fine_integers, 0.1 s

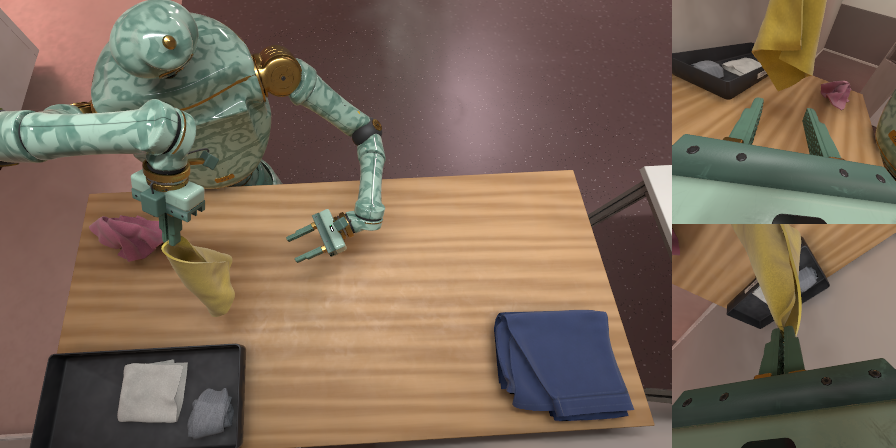R 478 -73 459, 41 -38 -83, 71 71 2, 3. L 483 133 175, 4 -99 -15, -100 -5 1, 51. Base. Camera 798 130 1108, -34 13 -93, 35 94 0
47801,-7275,45934,9964,23772,-2689,347,48336,13340,17492,13577,-12907,11617,5068,0,0,0

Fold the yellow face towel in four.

47924,-7206,45969,8174,24001,-2178,48,48333,13357,17490,13578,-12906,11619,5068,2,0,0
